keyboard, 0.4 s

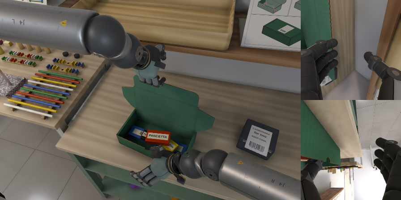R -58 695 308, -63 70 33, -46 1 -89, 97, tips 0 -61 144, 23 54 147, 0 54 147, -23 55 147. L 6 417 511, 32 72 62, 34 -70 64, 51, tips 0 35 145, 23 -33 146, 0 -33 147, -23 -33 146. Base. Camera 763, -4 75 66, 100 6 0

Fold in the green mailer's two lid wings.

R> a3 s5 x15 thumb 0 4 0 L> d16 f3 s6 x1
